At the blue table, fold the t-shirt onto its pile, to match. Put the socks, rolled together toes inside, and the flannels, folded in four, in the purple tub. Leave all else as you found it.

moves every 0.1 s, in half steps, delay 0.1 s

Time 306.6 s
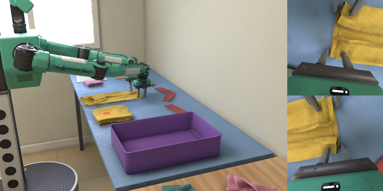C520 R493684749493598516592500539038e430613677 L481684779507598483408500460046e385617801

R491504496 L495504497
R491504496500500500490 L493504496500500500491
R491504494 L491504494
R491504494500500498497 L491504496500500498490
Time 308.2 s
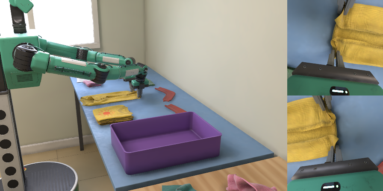C520 R490684748493598517592500539005e433617669 L476684776507598484408500460006e381619806

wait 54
R495494497 L494494499
R493482494498500500500 L492482500
R493468494 L492468500502500499500
R491458494499502498500 L492458498
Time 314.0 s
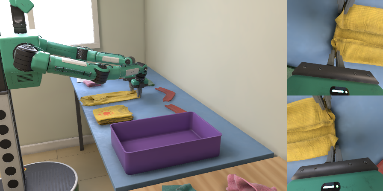C520 R489681747493599516592500539005e434616666 L475681777507599485408501461006e380618808

R489454493499502496500 L490454498502500499500
R487456493 L489456495504500499500
R487458493500500498500 L487458493
R485460494500500498500 L485460494502500499500
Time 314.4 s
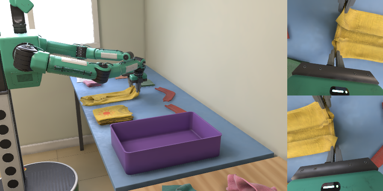C520 R487672746496599515592498539005e437614661 L473672776508599487408502460006e379614811

R487466493500500498500 L485464494501500496500
R487472493500500498500 L487472493
R491484494 L491486496
hold
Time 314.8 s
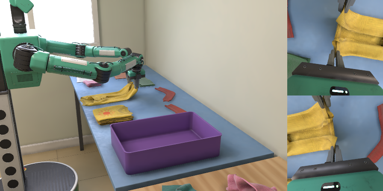C520 R485666745498599515592496538005e438612657 L471666775510599487408504461006e377613814

hold
hold
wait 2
R500498500
hold
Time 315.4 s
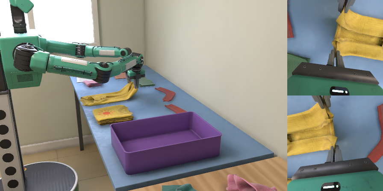C520 R485666745497599515592496539005e438612657 L471666775510599487408504460006e377613814

hold
R498498500
hold
hold
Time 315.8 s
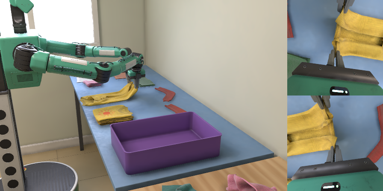C520 R485666746497599515592496539005e438612658 L471666775510599487408504460006e377613814

hold
R497488497 L499486498
R497478495500500498500 L497476497502500499500
R495468495 L497468497
R493464496e506480499 L497464497e504478501
